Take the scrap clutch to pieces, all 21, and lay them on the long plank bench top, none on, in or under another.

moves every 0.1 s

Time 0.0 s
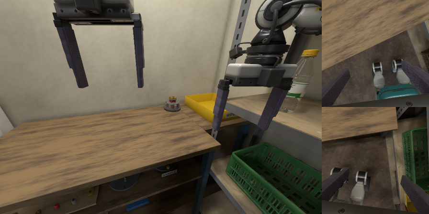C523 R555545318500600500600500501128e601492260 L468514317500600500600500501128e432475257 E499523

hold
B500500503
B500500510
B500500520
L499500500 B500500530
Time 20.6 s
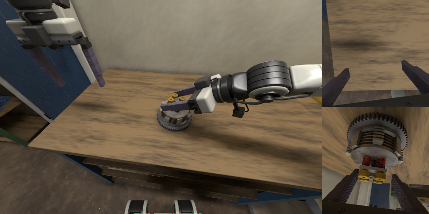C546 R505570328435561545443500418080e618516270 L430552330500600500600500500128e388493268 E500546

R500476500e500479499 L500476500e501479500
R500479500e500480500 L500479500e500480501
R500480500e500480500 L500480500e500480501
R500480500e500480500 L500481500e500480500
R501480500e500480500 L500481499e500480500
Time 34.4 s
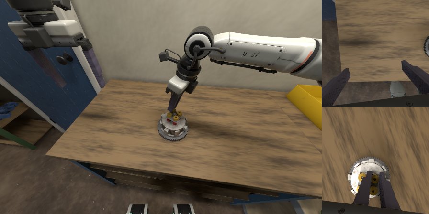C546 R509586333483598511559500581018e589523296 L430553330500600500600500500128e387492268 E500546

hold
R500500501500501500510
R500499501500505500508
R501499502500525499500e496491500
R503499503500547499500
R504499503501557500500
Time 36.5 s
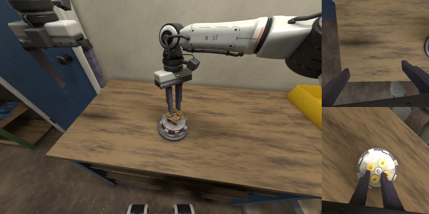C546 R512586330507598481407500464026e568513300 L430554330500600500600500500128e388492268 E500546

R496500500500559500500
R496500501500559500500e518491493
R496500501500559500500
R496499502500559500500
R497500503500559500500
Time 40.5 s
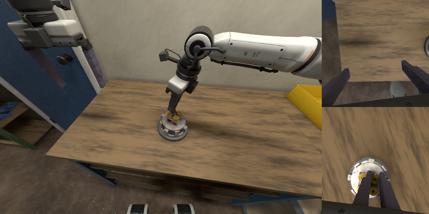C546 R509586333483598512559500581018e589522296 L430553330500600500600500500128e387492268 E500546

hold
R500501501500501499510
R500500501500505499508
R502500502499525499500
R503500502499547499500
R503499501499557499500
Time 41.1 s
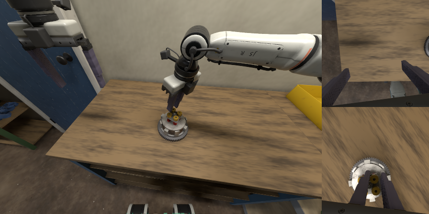C546 R510586334490598516584500554026e587520296 L430553330500600500600500500128e387492268 E500546

R504500500498559500500e483486503
R504500500498559500500e481487503
R503500499498559500500e480491504
R503500498498560501500
R503500497498560502500
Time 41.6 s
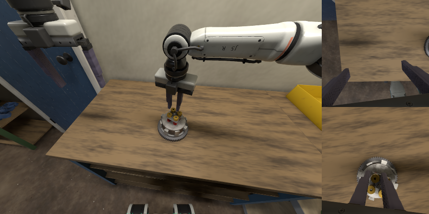C546 R512586333508599513585500448026e577514298 L430553330500600500600500500128e388492268 E500546

R502501497499559502500
R501501497499559502500e489495501
R500500497499559502500
R499499497500559502500
R499500498500559502500
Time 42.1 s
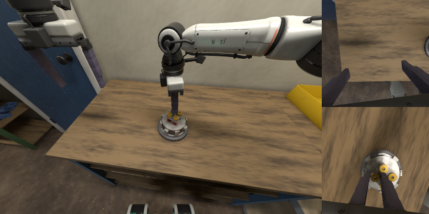C546 R512586332511599499490500400026e572513299 L430553330500600500600500500128e388492268 E500546

R498501498501559502500
R498501499502559502500e504494497
R498500499502559502500
R498499499502559501500
R498500500502559501500
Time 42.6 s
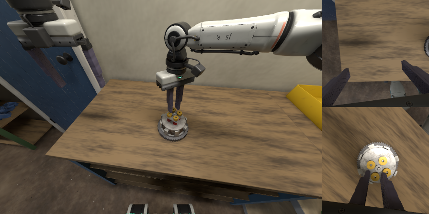C546 R511586331503600494406500465026e574510298 L430553330500600500600500500128e387492268 E500546

R499500501502559500500
R499500501502559500500e503487494
R499501501502560499500
R500500501501560499500
R500500501501559499500
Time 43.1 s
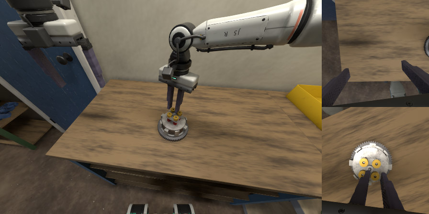C546 R511586332498600498428500569026e575504295 L430553330500600500600500500128e388492268 E500546

R500500501501559498500e493483493
R500501500501559498500
R501501500500555498474
R501500500500534499500
R500500500500508500500
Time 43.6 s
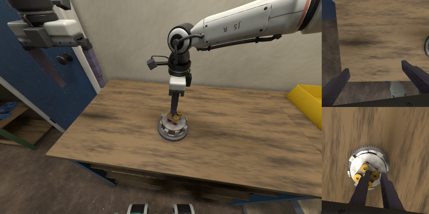C546 R511586332500600500515500599026e571497292 L430553330500600500600500500128e388492268 E500546

R500500500500477500500
R500500500500453500500
R500500500500443500500
R500500500500441500500
R500500500500441500500
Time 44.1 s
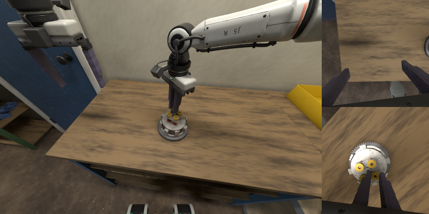C546 R511586332500600500440500580019e574502294 L430553330500600500600500500128e388492268 E500546

R500500500500441500500e504510504
R500500501500440500500
R500500501500440500500
R500500501500441500500
R500500501500441500500
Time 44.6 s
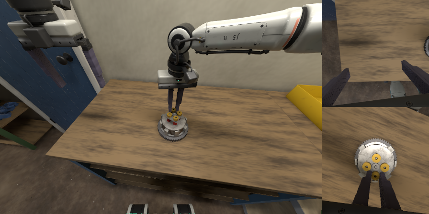C546 R511586332500600500402500481019e576509296 L430553330500600500600500500128e387492268 E500546

R500500501500441500500e503508502
R500500501500441500500
R500500501501441500500
R500500501500441501500
R500500501500440500500e501507502
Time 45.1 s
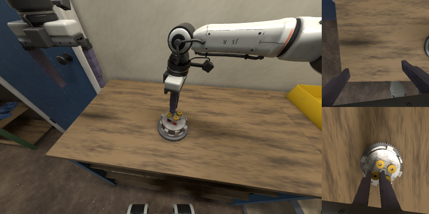C546 R511586332500600500474500404019e578514298 L430553330500600500600500500128e387492268 E500546

R500500500500440500500
R500500501500441500500
R500500500500441500500
R500500500500441500500
R500500500500441500500e501505501
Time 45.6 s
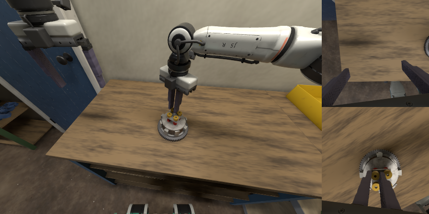C546 R511586332500600500575500434019e578518299 L430553330500600500600500500128e388492268 E500546

R500500500500440500500
R500500500500440500500
R500500500500441500500
R500501500500441500500e499503501
R500501500500440500500
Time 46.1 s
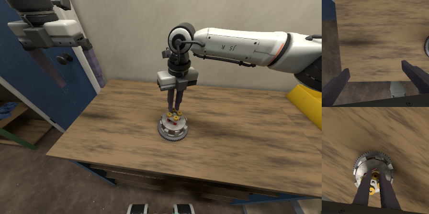C546 R511586332500600500592500539019e579521299 L430553330500600500600500500128e387492268 E500546

R500501500500444500500
R500501500500466500500
R500501500500488500500
hold
hold
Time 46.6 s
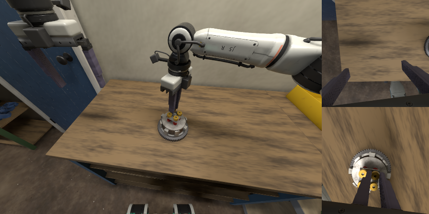C546 R511586332500600500559500581019e579522300 L430553330500600500600500500128e388492268 E500546

R500500500500500500510
R500500500500505500507
R500500500500525500500
R500500500500547500500
R500500500500557500500e499493499
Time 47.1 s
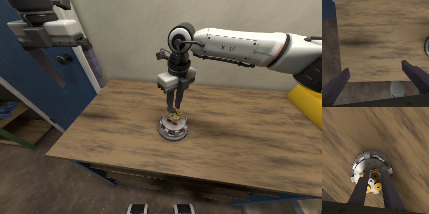C546 R511586332500600500589500545026e579522299 L430553330500600500600500500128e388492268 E500546

R500500500500559500500
R500499500500559501500
R500500500500559501500
R500500500500560500500e499491498
R500500500500560500500
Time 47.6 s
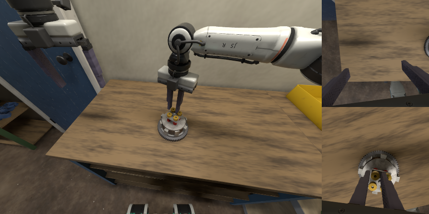C546 R511586332500600500579500439026e578518299 L430553330500600500600500500128e387492268 E500546

R500500500500559500500
R500500500500559500500
R500500500500559500500
R500500500500559501500e500490497
R500500500500560501500
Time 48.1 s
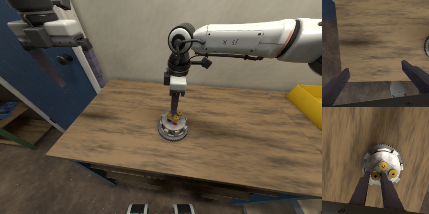C546 R511586332500600500480500402026e578514298 L430553330500600500600500500128e388492268 E500546

R500499500500560500500
R500500500500559500500
R500500500500559500500
R500500500500559500500
R500500500500559500500e496488497
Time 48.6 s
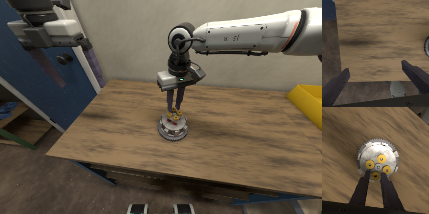C546 R511586332500600500403500476026e577509296 L430553330500600500600500500128e387492268 E500546

R499500500500559500500
R500500500500559500500
R500500500500559500500
R500500500500560500500
R500500500500560500500e493486494
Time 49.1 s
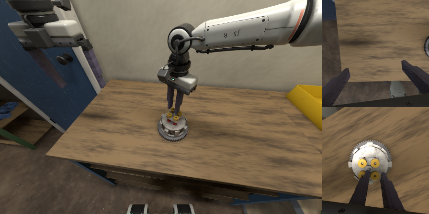C546 R511586332500600500436500577026e575504295 L430554330500600500600500500128e387492268 E500546

R500500500500555500474
R500500500500534500500
R500500500500508500500
R500500500500477500500
R500500500500453500500
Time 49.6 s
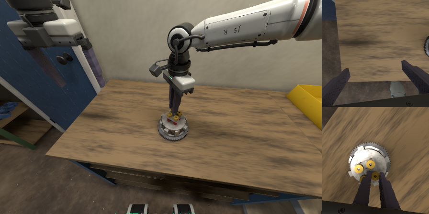C546 R511586332500600500450500586018e573501293 L430553330500600500600500500128e388492268 E500546

R500500500500442500500
R500500500500440500500
R500500501500441500500
R500500501500441500500e504509503
R500500501500441500500
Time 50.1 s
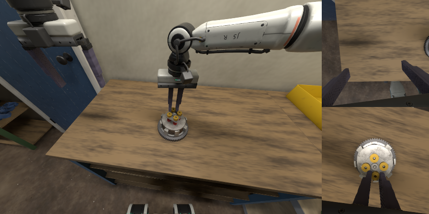C546 R511586332500600500400500492018e576507296 L430553330500600500600500500128e388492268 E500546

R500500501500441500500
R500500501500441500500
R500500501500440500500
R500500501500440500500e502507502
R500500501500441500500
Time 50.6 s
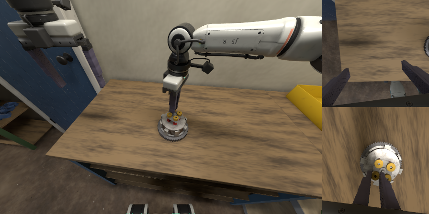C546 R511586332500600500464500407018e577513298 L430553330500600500600500500128e387492268 E500546

R500500501500441500500
R500500501500441500500
R500500500500441500500
R500500500500441500500e503505500
R500500500500440500500
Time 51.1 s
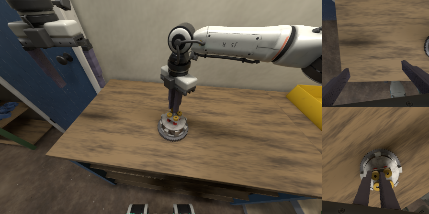C546 R511586332500600500568500426018e578517299 L430554330500600500600500500128e387492268 E500546

R500500500500440500500
R500500500500441500500
R500500500500441500500
R500499500500441500500e500504501
R500499500500440500500
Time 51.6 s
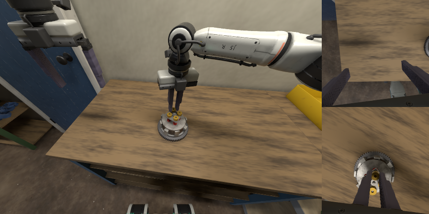C546 R511586332500600500596500529018e579521299 L430553330500600500600500500128e387492268 E500546

R500498500500440500500
R500499500500445500500
R500499500500466500500
R500499500500488500500
hold
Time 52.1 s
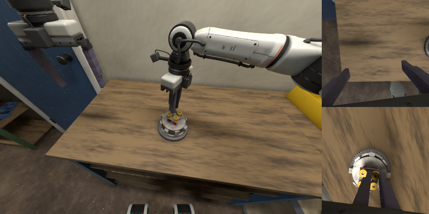C546 R511585332500600500559500581018e579523300 L430553330500600500600500500128e387492268 E500546

hold
R504493499500508500500e502492498
R509487497500519500500
R518490494500535500500
R524496491500549500500
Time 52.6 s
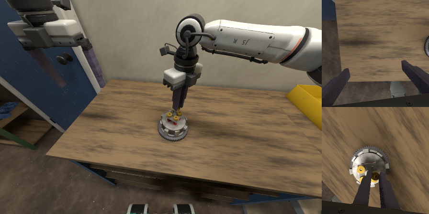C546 R516582330499600501585500552018e583520298 L430553330500600500600500500128e388492268 E500546

R527499490500555500500
R527499491499556500500e524493487
R527499491499555500500e523492486
R526500491499555500500e524494485
R526501490499556500500
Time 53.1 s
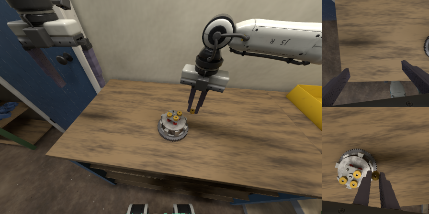C546 R531581325500600500588500452018e596517290 L430553330500600500600500500128e388492268 E500546

R527503490500556500500
R527506491500556500500
R526511491500555500500
R526520491499554500500e520504484
R524529492499551500500e519508485
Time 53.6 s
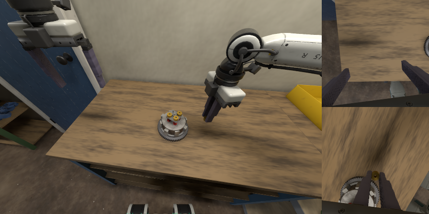C546 R546589320500600500503500400018e609518281 L430553330500600500600500500128e387492268 E500546

R518537494500539500500e514512490
R512542496500524500500
R506540498500512500500
R501534499
R500523500
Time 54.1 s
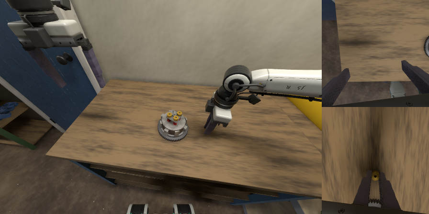C546 R550609318500600500471500404018e613526279 L430553330500600500600500500128e387492268 E500546

R500513500500500500510
R500505500500500500500
hold
R500501501
hold
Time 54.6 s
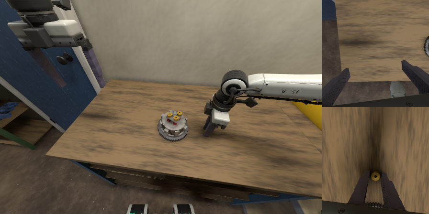C546 R550611318500600500471500404028e613527280 L430553330500600500600500500128e387492268 E500546

R500500500
hold
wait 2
R500484500
R499468500500502500500
R495456500500509499500e498480498
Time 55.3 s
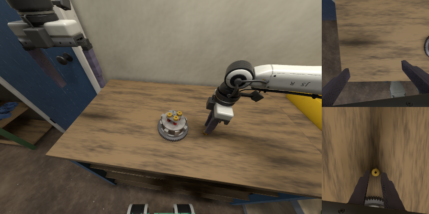C546 R549602318500600500468500405028e613525279 L430553330500600500600500500128e387492268 E500546

R491451500499519499500e491475502
R485454501498534498500e484473507
R480463501498548497500
R477475500497554497500
R475484500496556498500
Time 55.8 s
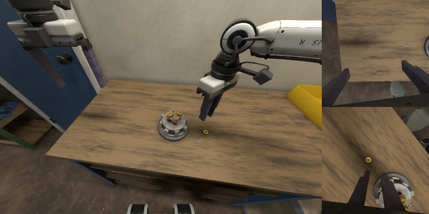C546 R540582318502600495411500455028e604512283 L430553330500600500600500500128e388492268 E500546

R474491501496556499500e479486510
R474496501497556500500e482487507
R474498501497556501500e486490505
R474499501496556501500e488492504
R473500502496556502500e490492502
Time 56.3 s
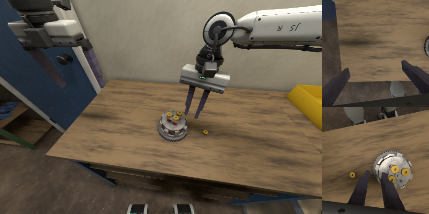C546 R525580319493599489417500556028e595506287 L430554330500600500600500500128e387492268 E500546

R473501503497556503500
R473500503498556503500
R475500503499555503500
R479499504500547503500
R483499503500536503500
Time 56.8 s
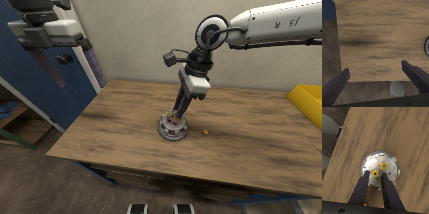C546 R512580321482598500499499600028e590499286 L430553330500600500600500500128e388492268 E500546

R491500502500520502500
R497500501500507501500
R500500500
hold
R500501500
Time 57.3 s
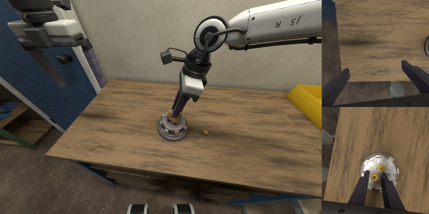C546 R511580321480598502510500599028e589498286 L430553330500600500600500500128e388492268 E500546

R500507500
R501514499
R501515499
R500512500
R500507500
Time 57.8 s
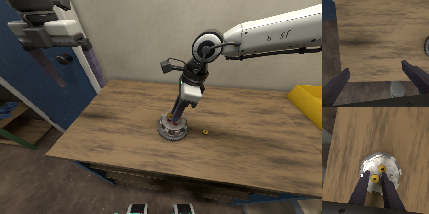C546 R511586321480598502510500599028e589500287 L430553330500600500600500500128e387492268 E500546

R500503500
hold
R500500500499500500472
hold
hold
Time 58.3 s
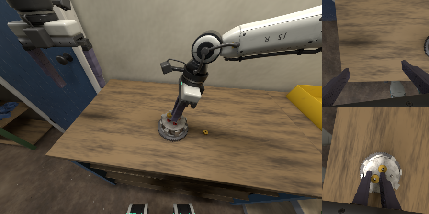C546 R511586321480598502510501599019e589500287 L430553330500600500600500500128e387492268 E500546

hold
hold
hold
R499500498501475500500
R500500496501450500500e498517510
R501500496500441501500e494519512
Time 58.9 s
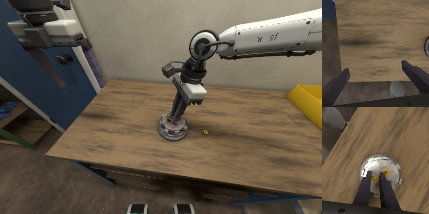C546 R511586320482598493463500593018e588504289 L430553330500600500600500500128e387492268 E500546

R502500496500441501500
R502500496500441501500
R503500497500440500500
R504501497500440499500
R504501498500440500500
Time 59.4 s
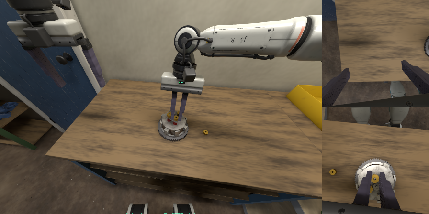C546 R513586319498598481400500508018e581512296 L430553330500600500600500500128e388492268 E500546

R505501499500440500500e482504507
R505501500500441500500
R504501501500441500500
R504501502499440499500
R504501503500440499500
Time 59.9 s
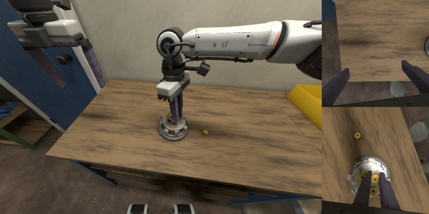C546 R514586320517598490450500413018e573514299 L430553330500600500600500500128e388492268 E500546

R503501503500441500500
R502501504499441500500e504499499
R501501504499441500500e507499498
R500501504500441500500e512501497
R499501504500441499500e515503497
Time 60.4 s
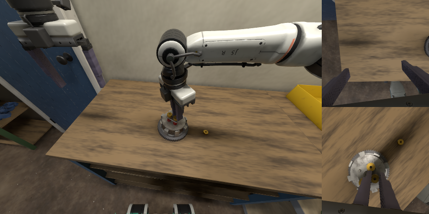C546 R514586322516598511556501417018e576514298 L430553330500600500600500500128e388492268 E500546

R498501504500441499500e517506497
R497501503500441499500e520508496
R497501502500441500500
R496502501500441500500
R496502500500441499500e519509494
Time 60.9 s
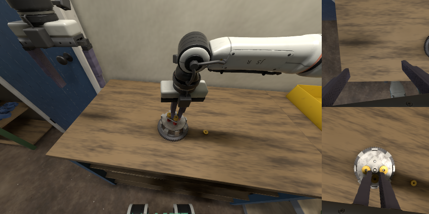C545 R512586323497598520599501514018e587519296 L430553330500600500600500500128e387492268 E500546

R496502499500441499500e517509494
R497502498500441500500e516511494
R497502498500445500500
R498502499500465500500
hold
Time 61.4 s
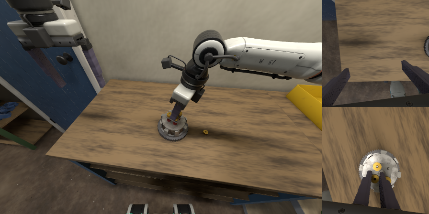C546 R511586322483598511553500585018e594524293 L430553330500600500600500500128e387492268 E500546

hold
R500502500500500500500
hold
hold
R500500501500501500510
R500499501500505500508
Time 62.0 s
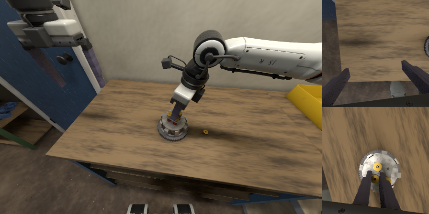C546 R511586322483598511553500585018e595524293 L430553330500600500600500500128e388492268 E500546

R501499502500526499500
R503499503500547499500
R504500502499557500500
R504500502500559501500e482485505
R504500501500560500500
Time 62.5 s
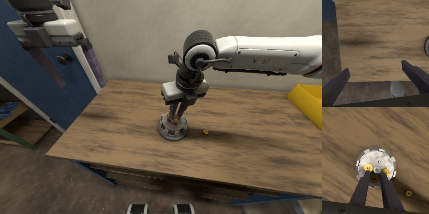C546 R513586323496598519598500520026e589519295 L430553330500600500600500500128e388492268 E500546

R504499500500560500500
R504500498500559500500
R504500498500559500500
R503500497500560501500e481494504
R502500496500560501500
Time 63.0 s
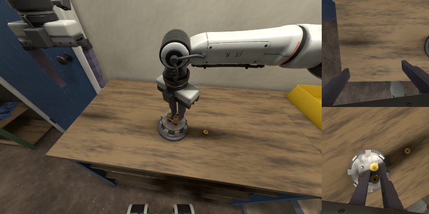C546 R515586322516598512560500420026e577515298 L430554330500600500600500500128e388492268 E500546

R502500495500559500500
R501500495500559500500
R500500496500559500500e494496500
R499500496500559500500
R498500496500559500500
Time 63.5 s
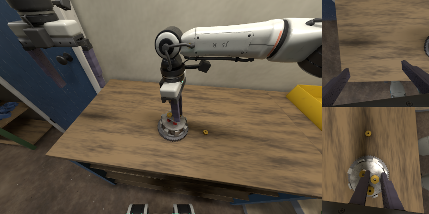C546 R515585320517598491454500411026e573513299 L430553330500600500600500500128e388492268 E500546

R497501497500559500500
R496501498500559500500
R495500498500559500500
R496499499500559500500e516492493
R496500500500559499500
